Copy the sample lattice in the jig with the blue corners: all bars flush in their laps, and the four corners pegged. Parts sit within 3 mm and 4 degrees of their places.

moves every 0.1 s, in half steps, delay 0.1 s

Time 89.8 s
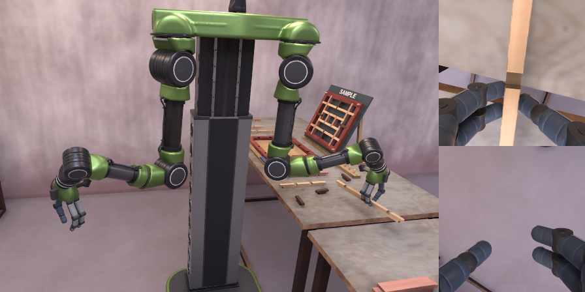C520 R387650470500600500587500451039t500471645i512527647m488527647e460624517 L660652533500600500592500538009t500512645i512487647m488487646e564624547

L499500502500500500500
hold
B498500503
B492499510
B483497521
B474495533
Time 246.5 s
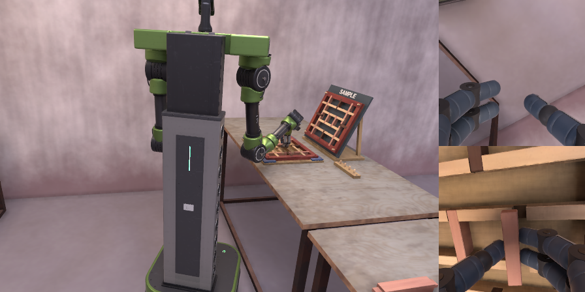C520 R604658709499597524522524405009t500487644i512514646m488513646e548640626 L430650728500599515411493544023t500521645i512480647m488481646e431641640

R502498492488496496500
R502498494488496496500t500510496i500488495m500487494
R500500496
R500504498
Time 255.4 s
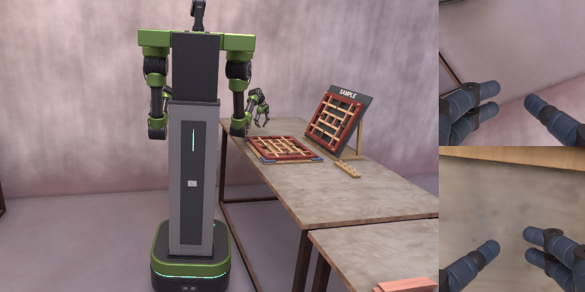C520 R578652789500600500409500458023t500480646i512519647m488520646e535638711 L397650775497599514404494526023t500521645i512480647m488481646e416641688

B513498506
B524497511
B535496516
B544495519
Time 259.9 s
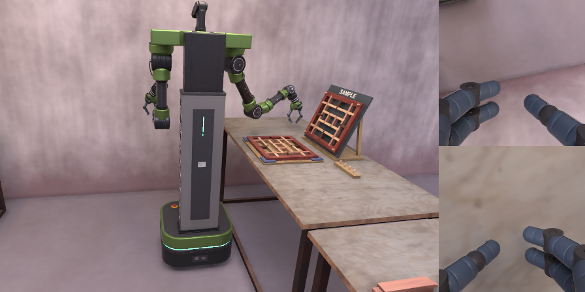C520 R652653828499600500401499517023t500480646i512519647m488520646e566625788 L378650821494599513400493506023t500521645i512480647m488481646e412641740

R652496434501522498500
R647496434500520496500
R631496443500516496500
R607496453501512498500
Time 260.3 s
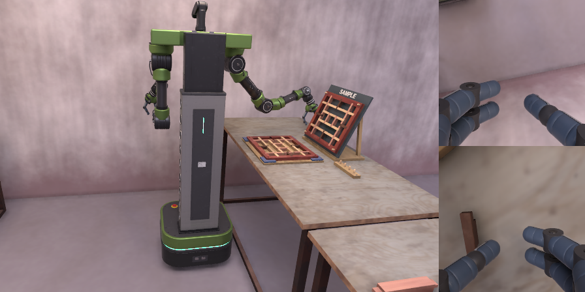C520 R677653817499600500404499529023t500480646i512519647m488520646e583612788 L378650821494599513400493506023t500521645i512480647m488481646e412641740

R574496467501508498500
R542496480501506498500
R518496492
hold
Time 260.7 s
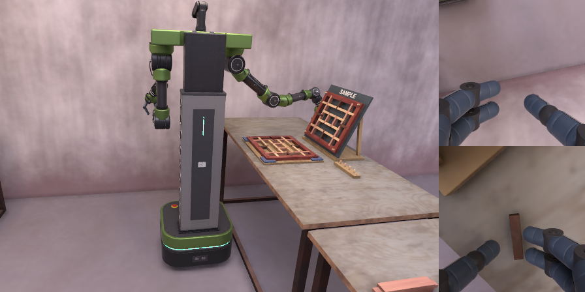C520 R687653813499600500406499533023t500480646i512519647m488520646e590604787 L378650821494599513400493506023t500521645i512480647m488481646e412641740

hold
hold
R497508503
R497518507501498498500
R494532515
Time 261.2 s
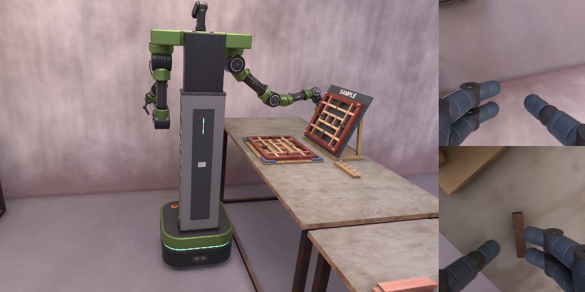C520 R687653813500600500406500533023t500480646i512519647m488520646e590604788 L378650821494599513400493506023t500521645i512480647m488481646e412641740

R494540519501496498500
R494546519
R494548515
R497544507
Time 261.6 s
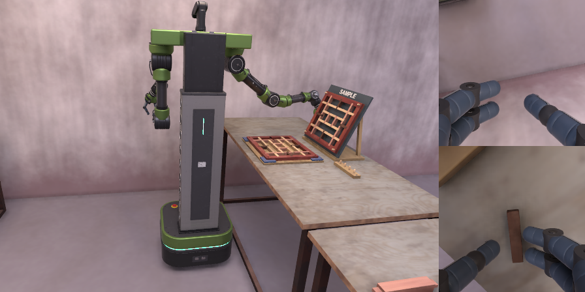C520 R687660816500600500405500531023t500480646i512519647m488520646e590605789 L378650821494599513400493506023t500521645i512480647m488481646e412641740

R497538503
R498528499
R499520497
R499510497
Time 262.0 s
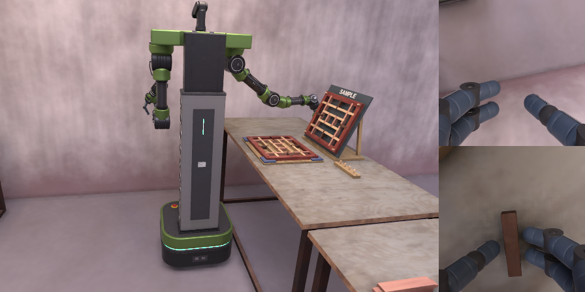C520 R686667817500600500405500531023t500480646i512519647m488520646e590604789 L378650821494599513400493506023t500521645i512480647m488481646e412641740

hold
hold
Rt500499500
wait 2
Rt500505500i500495500m500496500
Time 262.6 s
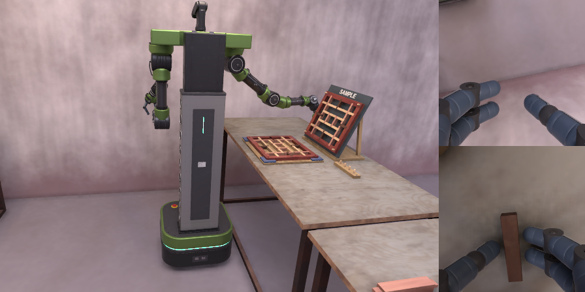C520 R686667817500600500405500531023t500480646i512519647m488520646e590604789 L378650821494599513400493506023t500521645i512480647m488481646e412641740

hold
Rt500505500i500495500m500496500
Rt500505500i500495500m500496500
Rt500505500i500495500m500496500
Rt500503500i500495500m500496500
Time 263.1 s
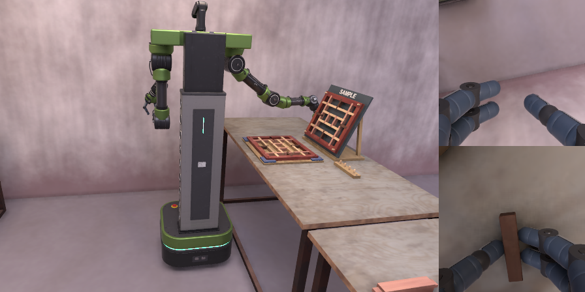C520 R687667817501600500405501531012t500485646i512514647m488515646e590604789 L378650821494599513400493506023t500521645i512480647m488481646e412641740

Rt500503498i500497498m500498499
Rt500509496i500493497m500494498
Rt500515493i500490495m500491496
Rt500515493i500489495m500490495
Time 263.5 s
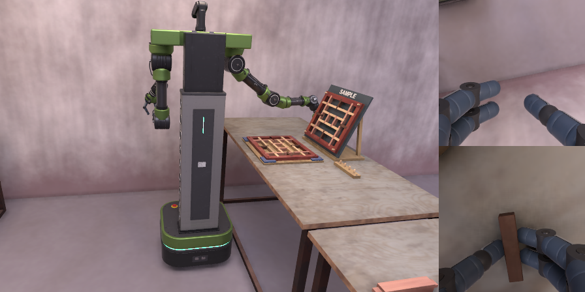C520 R687668817501600500405500531009t500487645i512513646m488514646e590604789 L378650821494599513400493506023t500521645i512480647m488481646e412641740

R497496497m500489496
R497486497
R494468498i500488496
R489450500500498500500
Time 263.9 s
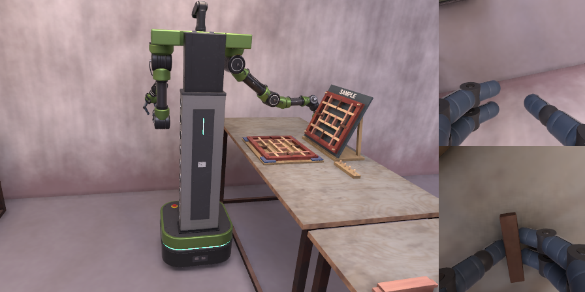C520 R686666817500600500405500531009t500488644i512513646m488514646e590605789 L378650821494599513400493506023t500521645i512480647m488481646e412641740

R470438505500496500500
R443434514500494500500
R404442524500492500500
R373456533498488499500
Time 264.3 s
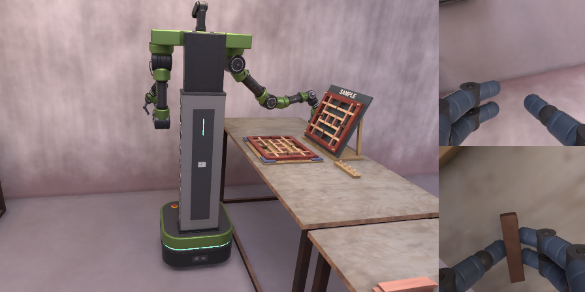C520 R678656819501600500404501528009t500488644i512513647m488514646e583612789 L378650821494599513400493506023t500521645i512480647m488481646e412641740

R349472536498486499500
R337484540497484501500
R331492540499482502500t500512495m500488495
R331498540499480502500
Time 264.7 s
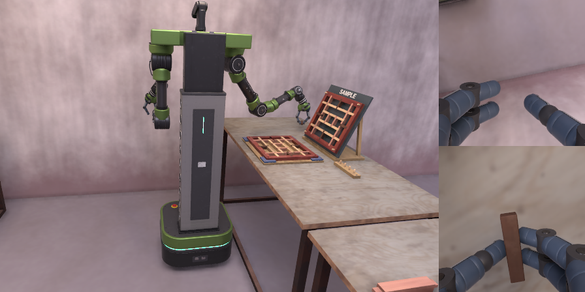C520 R653652826502600499402502520009t500488644i512513647m488514646e565626787 L378650821494599513400493506023t500521645i512480647m488481646e412641740

R331500540499478502500
R331500540499476502500
R330498541497474501500
R330498541497472501500
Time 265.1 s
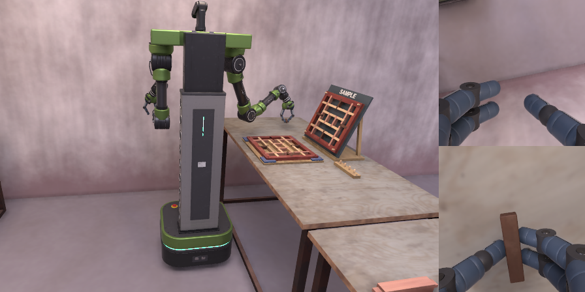C520 R624652833502600499400503506009t500488644i512513647m488514646e547635783 L378650821494599513400493506023t500521645i512480647m488481646e412641740

R332498542499468502500
R333500540499466502500
R333500540500464500500
R331500540500462500500
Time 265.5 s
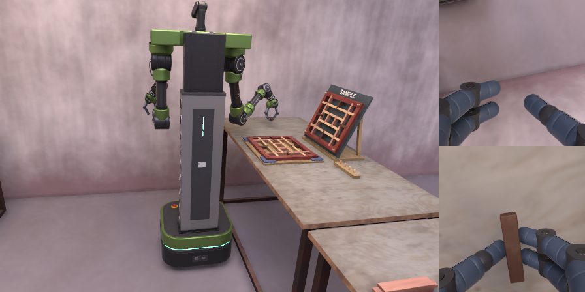C520 R596652840503600499401503487009t500488644i512513647m488514646e533639777 L378650821494599513400493506023t500521645i512480647m488481646e412641740

R332500542500460500500
R332500542499458502500
R332500542499454502500
R333500540499452502500
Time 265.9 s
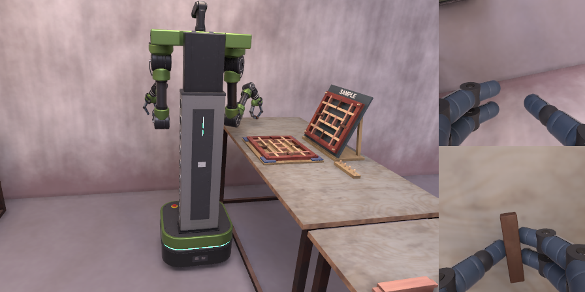C520 R568652847504600499407504464009t500488644i512513647m488514646e525640771 L378650821494599513400493506023t500521645i512480647m488481646e412641740

R333500540500452500500
R330500541500450500500
R330500541501450503500
R330500541501450503500
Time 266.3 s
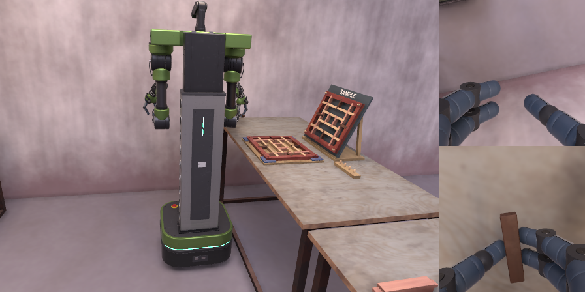C520 R540652854505600500421504439009t500488644i512513647m488514646e521641769 L378650821494599513400493506023t500521645i512480647m488481646e412641740

R332500542501452503500
R332500542500452500500
R332500542500454500500
R330500541500456500500
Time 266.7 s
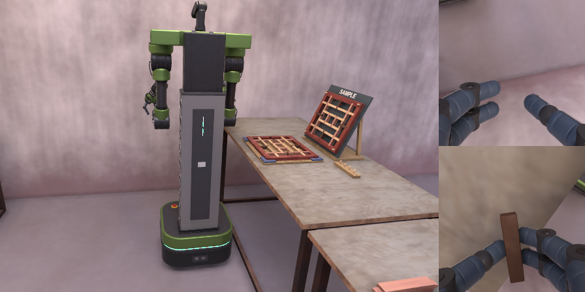C520 R513652861506600501440505420009t500488644i512513647m488514646e517640774 L378650821494599513400493506023t500521645i512480647m488481646e412641740

R330500541501460503500
R330500541501462503500
R331498544502464501500
R331498544502466501500
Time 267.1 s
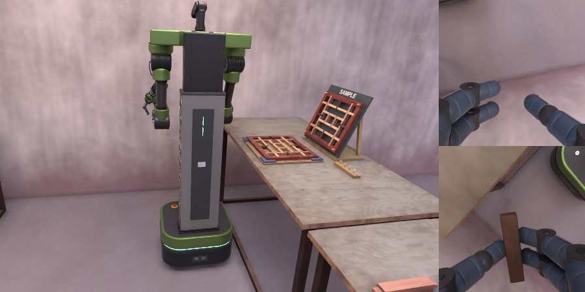C520 R485652868506600503460505409009t500488644i512513647m488514646e509638783 L378650821494599513400493506023t500521645i512480647m488481646e412641740

R330498541502468501500
R332498542502470501500
R342498538502474501500t500511496i500487495
R364498533502480501500
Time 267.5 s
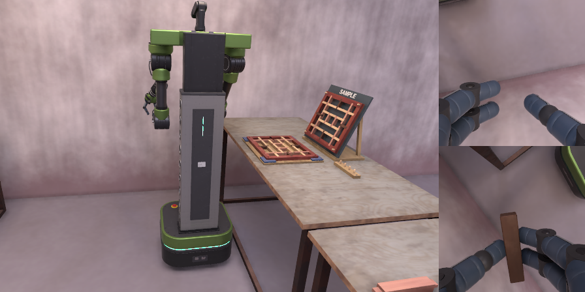C520 R457652875506600504476505403009t500487645i512513647m488514646e497632792 L378650821494599513400493506023t500521645i512480647m488481646e412641740

R395498525501486503500
R430498517501490503500
R462498508
hold
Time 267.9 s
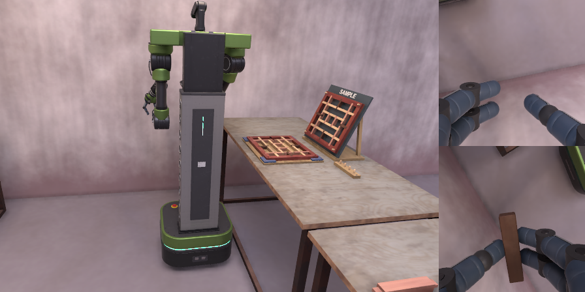C520 R443652878505600504483505402009t500487645i512512646m488513646e489628797 L377650821494599513400493506023t500521645i512480647m488481646e412641740

hold
hold
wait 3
R504500500
hold
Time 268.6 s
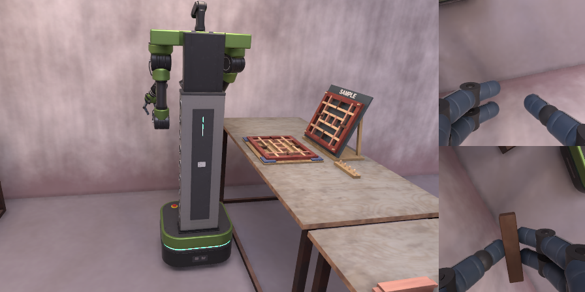C520 R442652879505600505483505402009t500487645i512512646m488513646e489628797 L377650820494599513400493506023t500521645i512480647m488481646e412641740

hold
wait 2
R501494498 L501494498
R501480498e499482502 L501482498e499482502
R501462498e499464502 L501464498e499464502
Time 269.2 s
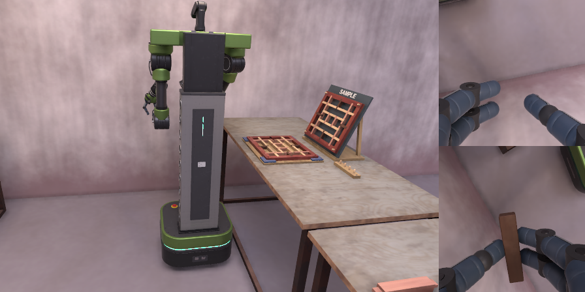C520 R442652879505600505483505402009t500487645i512512646m488513646e489627797 L377650820494599513400493506023t500521645i512480647m488481646e412641740

R501444498e499448502 L503446499e499450504
R503436499e497444503 L503434497e499446508
R503436499e497444503 L503434499e499446508
R503440499e499444504 L501440498e500446506
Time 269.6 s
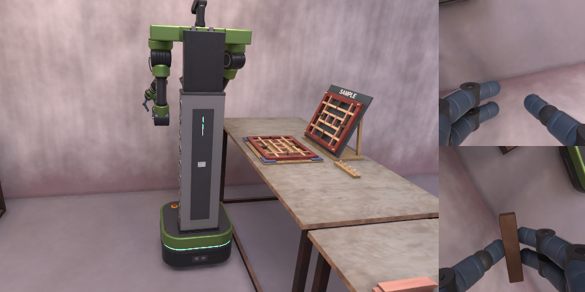C520 R442643879505600505483505402009t500487645i512512646m488513646e489619798 L378641820494599513400493506023t500521645i512480647m488481646e412632741

R501450498e500446500 L501450498e500446500
R501464498e501452498 L501464498e500452494
hold
hold
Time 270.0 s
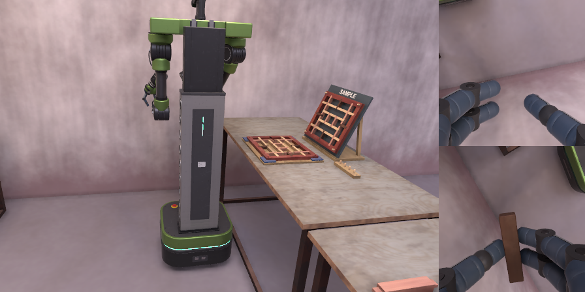C520 R442635879505600505483505402009t500487645i512512646m488513646e489611797 L377633821494599513400493506023t500521645i512480647m488481646e412624740

hold
hold
B499500497
B495502489
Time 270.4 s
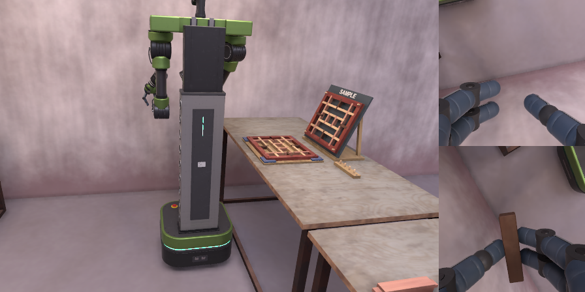C520 R442635879505600505483505402009t500487645i512512646m488513646e489610797 L377633821494599513400494507023t500521645i512480647m488481646e413624740

B489505475
B482508461
B476511449
B472513440
